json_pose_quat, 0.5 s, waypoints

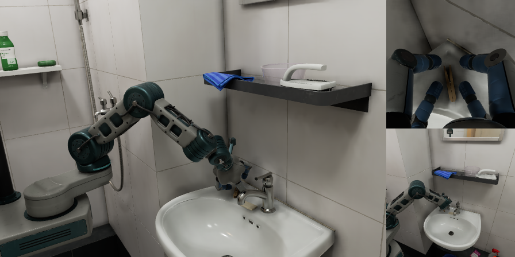R 678 -128 51, 57 42 -71, 1 -86 -50, 46, tips 0 -32 157, 32 0 157, 0 33 158, -32 0 157. Camera -2 -1077 593, 46 84 -27, 87 -49 -6
{"arm": {"position": [0.678, -0.128, 0.051], "rotation": [0.250, -0.921, 0.072, -0.289], "gripper": 0.046, "thumb": [0.000, -0.032, 0.157], "index": [0.032, 0.000, 0.157], "middle": [0.000, 0.033, 0.158], "ring": [-0.032, 0.000, 0.157]}}

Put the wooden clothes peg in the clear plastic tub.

{"arm": {"position": [0.679, -0.129, 0.026], "rotation": [0.246, -0.921, 0.075, -0.293], "index": [0.033, 0.000, 0.157], "middle": [0.000, 0.032, 0.158], "ring": [-0.033, 0.000, 0.157]}}
